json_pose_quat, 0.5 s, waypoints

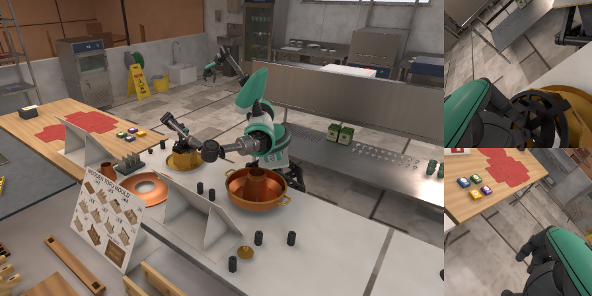R 450 -260 417, 1 0 -100, 97 -25 1, 28, tips 15 17 124, 15 77 125, 7 43 74, -10 40 66, -21 39 60. L 541 151 139, 0 0 -100, 49 87 0, 0, tips 15 -35 126, 16 -55 126, 7 -45 62, -10 -43 56, -22 -42 51. Base. Camera 72 1695 981, 13 -87 -48, -99 -15 0
{"right": {"position": [0.450, -0.260, 0.417], "rotation": [0.004, 0.792, 0.611, 0.002], "gripper": 0.028, "thumb": [0.015, 0.017, 0.124], "index": [0.015, 0.077, 0.125], "middle": [0.007, 0.043, 0.074], "ring": [-0.010, 0.040, 0.066], "little": [-0.021, 0.039, 0.060]}, "left": {"position": [0.541, 0.151, 0.139], "rotation": [0.000, -0.252, -0.968, 0.002], "gripper": 0.000, "thumb": [0.015, -0.035, 0.126], "index": [0.016, -0.055, 0.126], "middle": [0.007, -0.045, 0.062], "ring": [-0.010, -0.043, 0.056], "little": [-0.022, -0.042, 0.051]}, "base": [0.000, 0.000, 0.000]}

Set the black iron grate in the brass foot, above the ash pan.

{"right": {"position": [0.449, -0.259, 0.417], "rotation": [0.004, 0.792, 0.611, 0.001], "gripper": 0.029, "index": [0.015, 0.076, 0.125], "middle": [0.007, 0.044, 0.073], "ring": [-0.010, 0.040, 0.065], "little": [-0.021, 0.039, 0.059]}, "left": {"position": [0.541, 0.147, 0.129], "rotation": [0.001, -0.247, -0.969, -0.001], "thumb": [0.020, -0.075, 0.105], "index": [0.025, -0.016, 0.104], "middle": [0.007, -0.045, 0.063], "little": [-0.022, -0.042, 0.050]}, "base": [0.000, -0.001, 0.000]}
